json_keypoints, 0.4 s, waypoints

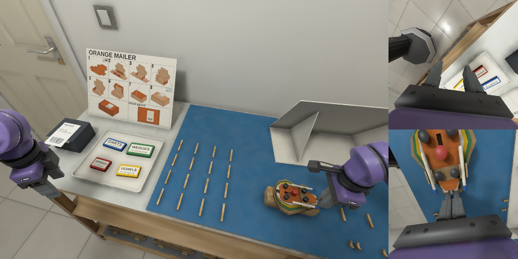R 388 -360 74, 1 2 -100, 98 -19 0, 6. L 358 399 146, 0 0 -100, 93 37 0, 50. Base. Camera 130 5 623, 69 4 -72, 6 -100 0
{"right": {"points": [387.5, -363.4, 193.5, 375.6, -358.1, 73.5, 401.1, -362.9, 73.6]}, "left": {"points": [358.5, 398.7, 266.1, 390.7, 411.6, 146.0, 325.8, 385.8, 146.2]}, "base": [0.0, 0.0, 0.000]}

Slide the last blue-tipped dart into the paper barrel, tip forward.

{"right": {"points": [387.7, -364.1, 192.7, 368.5, -357.4, 72.7, 408.7, -365.0, 72.8]}, "base": [0.0, 0.1, 0.000]}
